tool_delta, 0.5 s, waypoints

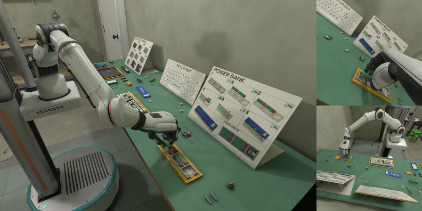R 18 499 565, 22 97 12, 85 -25 46, 13, tips 22 48 176, 34 82 178, 9 82 178, -14 61 80, -31 60 72. Base. Camera 557, -2 50 86, 100 3 0

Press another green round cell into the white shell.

R500498509500499501487t501513496i499495498m499494497r500500500l501500500 B500500500
